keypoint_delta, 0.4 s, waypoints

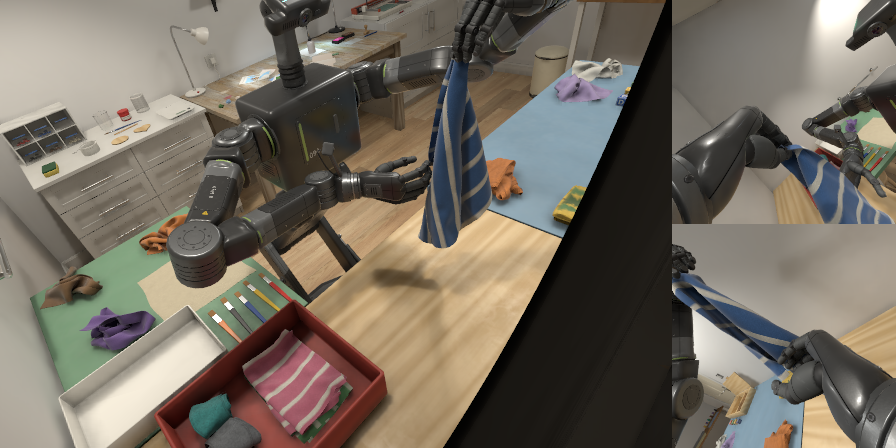R 102 478 738, 82 0 58, 58 0 -82, 26, tips 15 26 124, 21 67 126, 4 68 125, -13 68 121, -28 70 109. L 176 242 703, -61 76 -20, 73 64 24, 0, tips 12 -41 125, 19 -51 126, 4 -50 127, -12 -47 122, -27 -49 109. Base. Camera 1619, -11 64 76, 99 17 0

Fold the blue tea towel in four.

R520500511503499497498499504t500501500i500499500m500500500r500497500l501497500 L500500500504503502497497500t505476490i500514494m501509495r500500500l500500500 B500500500
